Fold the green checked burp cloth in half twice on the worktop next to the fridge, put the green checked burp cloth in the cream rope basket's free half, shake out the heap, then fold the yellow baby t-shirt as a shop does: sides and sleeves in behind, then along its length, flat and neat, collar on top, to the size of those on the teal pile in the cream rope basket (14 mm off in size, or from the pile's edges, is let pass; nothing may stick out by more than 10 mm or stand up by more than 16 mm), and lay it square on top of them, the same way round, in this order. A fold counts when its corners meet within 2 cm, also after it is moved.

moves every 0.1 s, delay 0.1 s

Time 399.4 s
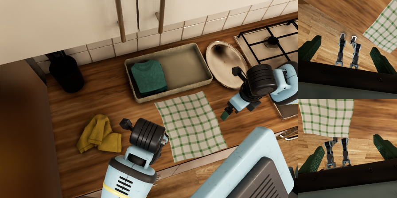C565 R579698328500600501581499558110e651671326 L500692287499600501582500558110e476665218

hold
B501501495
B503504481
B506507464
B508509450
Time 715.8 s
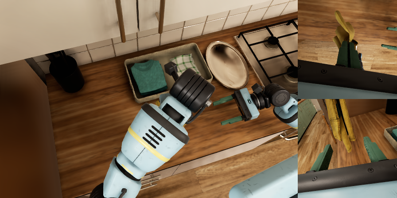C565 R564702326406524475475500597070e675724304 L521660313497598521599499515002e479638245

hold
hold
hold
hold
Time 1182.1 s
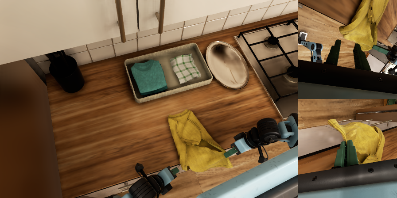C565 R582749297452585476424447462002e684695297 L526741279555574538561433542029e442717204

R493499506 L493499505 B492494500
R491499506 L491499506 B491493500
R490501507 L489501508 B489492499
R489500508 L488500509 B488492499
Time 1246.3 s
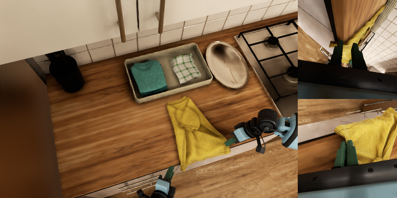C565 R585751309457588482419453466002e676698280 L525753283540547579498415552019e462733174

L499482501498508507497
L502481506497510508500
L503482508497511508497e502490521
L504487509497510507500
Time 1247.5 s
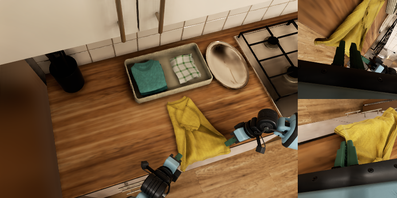C565 R585751309457588482419453466002e676699280 L534742296550565558537424553012e469727199

L518503519499507505497
L515503515500506504497
L512504512500504503500
L510510509499502502500
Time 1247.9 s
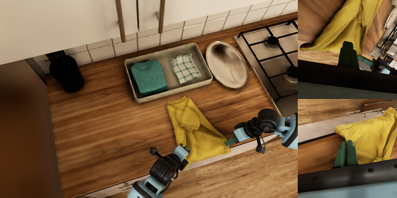C565 R585752309457588482419453466002e676699280 L541744304551569552548427549000e476727211

L509516507
L507520506500500500500
L506520504
L504517502
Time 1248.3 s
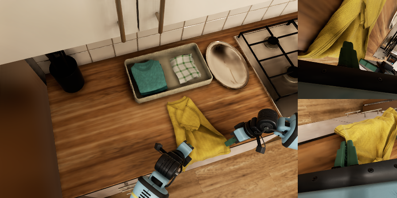C565 R585751309457588482419453466002e676699280 L545750308551570550550429549000e479729215

L502512501
L501505501
hold
L500500500
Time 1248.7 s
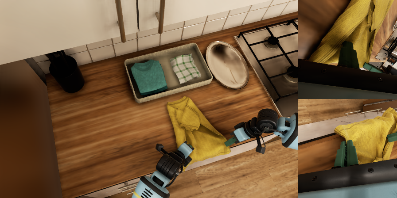C565 R585751309457588482419453466002e676699280 L547755308551570550550428549000e480732215

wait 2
L501501501499501500500
L501502503499502501500
L502502505498502503500
L502502505497503503500
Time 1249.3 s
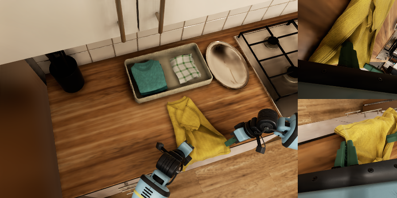C565 R585751309457588482419453466002e676699280 L547756309551571549552430549000e481732216

L501502505497503503500
L501502503497502503500
L500501502498502502500
L499501501499502502500
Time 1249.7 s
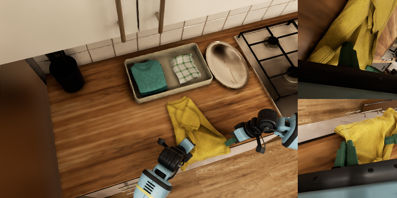C565 R585751309457588482419453466002e676699280 L548757311549575543557434550000e484730220

L498501500499501501500
L497500500
L496500500
L495500499
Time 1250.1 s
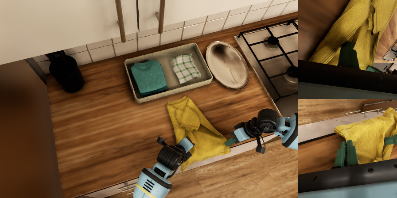C565 R585751309457588482419453466002e676699280 L546757311549576542558436550000e485730220

L494500499e496496497
L493500498
L492500498
L493500498
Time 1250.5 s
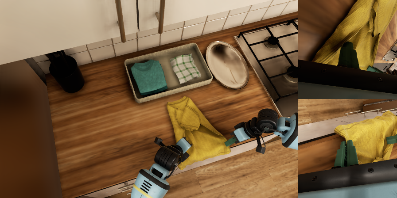C565 R585751309457588482419453466002e676699280 L544757311549576542558435550000e483729219

L495500499
L497500499
L498500499
hold
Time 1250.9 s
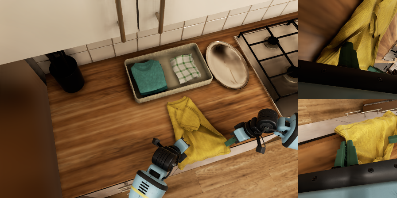C565 R585752309457588482419453466002e676699280 L542757310549576542558435550000e482729218

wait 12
L500501500
hold
L500501500
L500501500
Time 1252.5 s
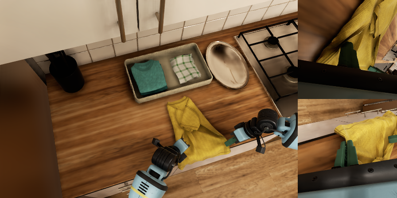C565 R585751309457588482419453466002e676699280 L542757310549576542558435550000e482729218

hold
L500502500
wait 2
L499502500
L498502499
L497501499
L496501499
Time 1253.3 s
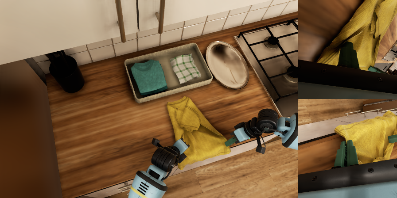C565 R585751309457588482419453466002e676699280 L541757310549576542558435550000e482729217

L495501498
L495501498
L496501499
L496501499
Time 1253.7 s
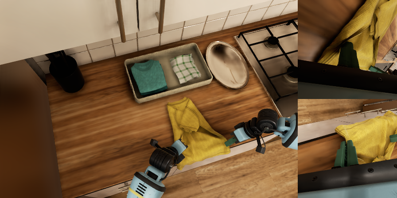C565 R585751309457588482419453466002e676699280 L539757309549576542558435550000e481729216

L496501499
L497501499
L498501499
L498501499
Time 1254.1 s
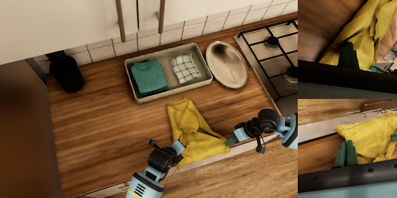C565 R585751309457588482419453466002e676699280 L538757309549576542558435550000e480729216

hold
hold
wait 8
R498497499500500499500
R496494498
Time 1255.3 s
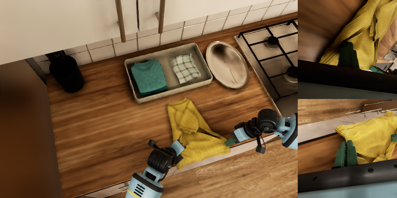C565 R585751309457588482419453466002e676699280 L538757308549576542558435550000e480729215

R494492497501501497500
R494491497502501496500
R493490496502501496500
R492491496501502497500
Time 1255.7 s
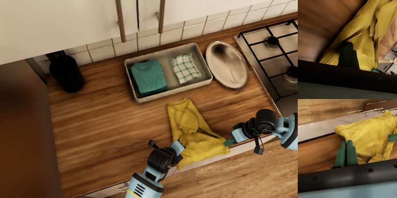C565 R583748308461591484416458466002e673695280 L538757308549576542558435550000e480729215

R491493496501502497500
R491495495501501496500
R491496495502501496500
R490497495502502496500
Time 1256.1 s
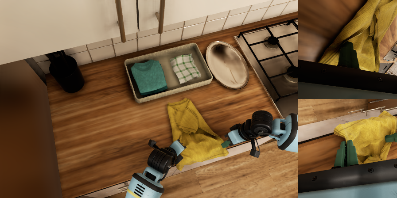C565 R579745305465593487413463467002e668692279 L538757308549576542558435550000e480729215

R489498495501502496500
R489498495501502496500
R489498496502502496500
R489498495502502496500
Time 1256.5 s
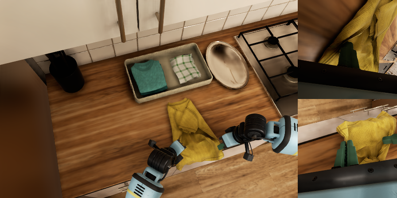C565 R574744303471595490410469469002e662689279 L538757308549576542558435550000e480729215

R488499494501502496500
R489500495501503496500
R489500496501502496500
R489500495501501496500
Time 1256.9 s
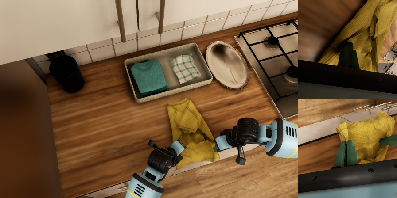C565 R570744301476597493407475472002e656686277 L538757308549576542558435550000e480729215

R489502495501502496500
R489502495502502496500
R488503495501501496500
R488503496501501496500
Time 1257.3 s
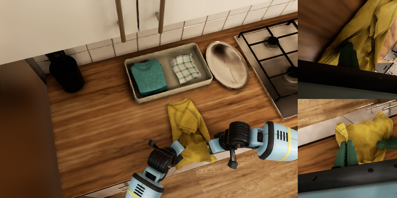C565 R565744299482598495405481473002e648685276 L538757308549576542558435550000e480729215

R489504496501501497500
R489503497501501497500e484497494
R489505497501502497500
R489505497501502498500
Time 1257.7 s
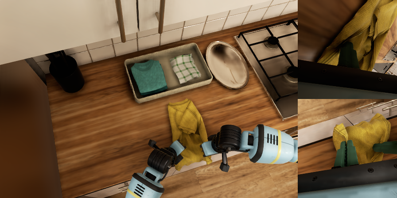C565 R560746297487599496404486475002e641685274 L538757308549576542558435550000e480729215

R490505498500502498500
R492505498
R493504498500501499500
R495503499501501499500
